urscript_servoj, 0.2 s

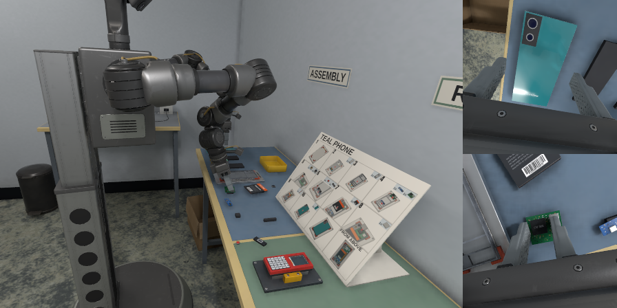R joints 96 -5 -132 124 -69 -31 54, 412 -110 24, 36 -10 -93, -27 -96 0, 29. L joints 102 37 -127 95 -59 7 -39, 538 328 64, 0 -1 -100, -10 -99 1, 88. Torso joints 755. Base. Camera 71 -947 500, 35 87 -35, 93 -35 6
servoj([1.6803, -0.0885, -2.2976, 2.1668, -1.2000, -0.5362, 0.9464]) # right
rq_move(187) # right
servoj([1.7732, 0.6478, -2.2152, 1.6648, -1.0302, 0.1181, -0.6759]) # left
rq_move(50) # left
set_torso([0.755])
set_base([0.000, 0.000, 0.0000])

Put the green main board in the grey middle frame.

servoj([1.6783, -0.0898, -2.2987, 2.1645, -1.1986, -0.5377, 0.9462]) # right
rq_move(215) # right
servoj([1.7733, 0.6475, -2.2153, 1.6635, -1.0303, 0.1191, -0.6767]) # left
set_base([0.000, 0.000, 0.0004])
